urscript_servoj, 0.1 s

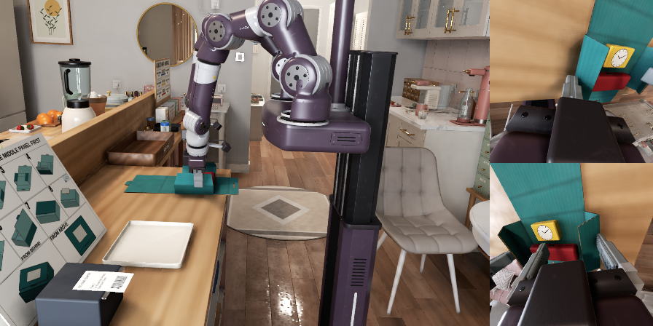R joints 22 41 37 91 43 24 -64, 386 -254 68, -1 30 -95, 1 -95 -30, 94. L joints -32 30 61 75 78 15 -44, 346 -57 53, 1 -31 -95, 1 -95 31, 0. Torso joints 899. Base. Camera 216 1204 498, -1 -96 -28, -100 0 4
servoj([0.3838, 0.7149, 0.6452, 1.5938, 0.7582, 0.4147, -1.1213]) # right
rq_move(0) # right
servoj([-0.5552, 0.5221, 1.0732, 1.3134, 1.3657, 0.2693, -0.7657]) # left
rq_move(255) # left
set_torso([0.899])
set_base([0.000, 0.000, 0.0000])

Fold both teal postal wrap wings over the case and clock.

servoj([0.3766, 0.7163, 0.6463, 1.5911, 0.7665, 0.4224, -1.1200]) # right
servoj([-0.5641, 0.5310, 1.0619, 1.3107, 1.3648, 0.2687, -0.7560]) # left
set_base([0.000, 0.000, 0.0001])
